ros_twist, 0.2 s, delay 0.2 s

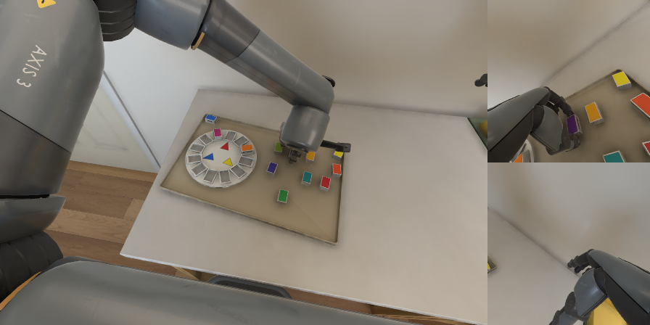R 518 -418 1025, 0 0 -100, 100 0 0, 96, tips 17 -13 122, 29 106 123, 6 107 125, -18 107 121. L 507 -65 802, 0 -1 -100, -100 -6 0, 17, tips 16 -23 124, 26 -70 125, 6 -44 74, -13 -40 66. Camera 121 12 1276, 57 10 -82, 17 -99 0

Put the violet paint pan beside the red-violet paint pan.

right_twist: {linear: {x: 0.000, y: 0.000, z: 0.000}, angular: {x: 0.00, y: 0.00, z: 0.00}}
right_gripper: {position: 0.096}
right_thumb: {thumb_x: 0.000, thumb_y: 0.000, thumb_z: 0.000}
right_index: {index_x: 0.000, index_y: 0.000, index_z: 0.000}
right_middle: {middle_x: 0.000, middle_y: 0.000, middle_z: 0.000}
right_ring: {ring_x: 0.000, ring_y: 0.000, ring_z: 0.000}
left_twist: {linear: {x: 0.001, y: -0.001, z: 0.039}, angular: {x: 0.00, y: 0.00, z: 0.00}}
left_gripper: {position: 0.002}
left_thumb: {thumb_x: 0.000, thumb_y: -0.010, thumb_z: 0.000}
left_index: {index_x: -0.005, index_y: 0.011, index_z: -0.001}
left_middle: {middle_x: 0.000, middle_y: 0.000, middle_z: 0.000}
left_ring: {ring_x: 0.000, ring_y: 0.000, ring_z: 0.000}
